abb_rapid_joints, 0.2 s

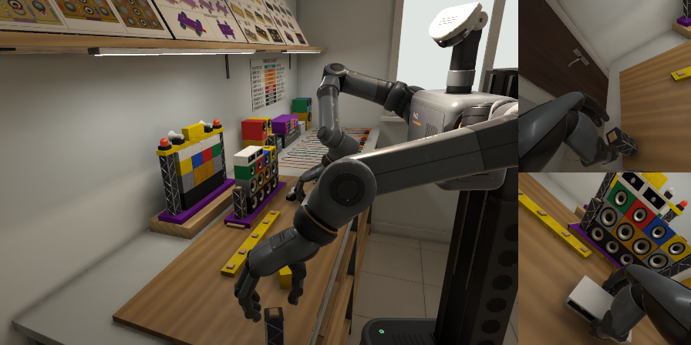R joints 103 51 -104 121 -120 74 -64, 453 -56 40, 0 0 -100, 96 -27 0, 48, tips 17 11 124, 26 75 125, 6 76 125, -15 75 121. L joints 102 108 -116 102 90 -38 23, 565 538 147, 0 0 -100, -99 -14 0, 43, tips 17 -16 124, 26 -76 124, 6 -76 125, -15 -77 121. Torso joints 629. Base. Camera 544 947 508, 8 -94 -34, -100 -6 -5
T_ROB_R: MoveAbsJ [103.4,50.6,-104.1,121.0,-120.3,73.5,-64.2], vmax, fine, tool0;
T_ROB_R: g_MoveTo 48.0;
T_ROB_R: Set_thumb [17.2,11.2,123.7];
T_ROB_R: Set_index [26.1,75.1,125.0];
T_ROB_R: Set_middle [5.6,76.4,124.9];
T_ROB_R: Set_ring [-15.1,75.1,121.2];
T_ROB_L: MoveAbsJ [102.1,107.7,-115.8,101.7,90.4,-38.4,23.4], vmax, fine, tool0;
T_ROB_L: g_MoveTo 43.4;
T_ROB_L: Set_thumb [16.6,-16.5,123.6];
T_ROB_L: Set_index [26.2,-76.3,124.5];
T_ROB_L: Set_middle [5.6,-76.4,124.6];
T_ROB_L: Set_ring [-15.3,-76.9,121.5];
Set_torso [629.1];
Set_base [0.0,0.0,0.0];

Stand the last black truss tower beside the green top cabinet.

T_ROB_R: g_MoveTo 30.5;
T_ROB_R: Set_thumb [18.2,31.2,120.7];
T_ROB_R: Set_index [26.1,68.1,123.0];
T_ROB_R: Set_middle [5.6,70.4,122.9];
T_ROB_R: Set_ring [-15.1,73.1,120.2];
T_ROB_L: g_MoveTo 43.1;
T_ROB_L: Set_thumb [16.8,-17.0,123.6];
T_ROB_L: Set_index [26.6,-75.8,124.5];
T_ROB_L: Set_middle [5.6,-76.2,124.5];
T_ROB_L: Set_ring [-15.2,-76.2,121.4];
